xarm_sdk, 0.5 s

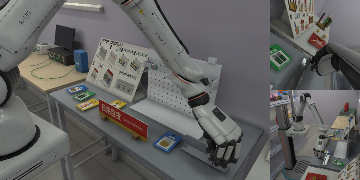R 468 -465 60, 0 0 -100, -13 -99 0, 1, tips 22 55 177, 34 76 178, 9 77 178, -14 57 93, -30 55 84. Base. Camera -104 -550 542, 73 53 -43, 59 -81 1
arm.set_servo_cartesian([468.5, -464.8, 60.3, 179.9, 0.1, -7.6])
arm.set_gripper_position(5)
arm.move_thumb(21.5, 54.6, 176.9)
arm.move_index(33.6, 76.0, 178.4)
arm.move_middle(9.3, 77.4, 177.9)
arm.move_ring(-13.7, 56.8, 92.7)
arm.move_little(-30.1, 55.4, 84.0)
base.move(0.0, 0.0, 0.0)

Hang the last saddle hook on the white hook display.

arm.set_servo_cartesian([468.9, -464.6, 73.4, 179.9, 0.1, -7.6])
arm.set_gripper_position(0)
arm.move_thumb(22.5, 66.6, 172.4)
arm.move_index(32.9, 70.6, 176.0)
arm.move_middle(8.3, 73.3, 175.3)
arm.move_ring(-14.1, 57.2, 84.4)
arm.move_little(-28.9, 56.6, 77.1)
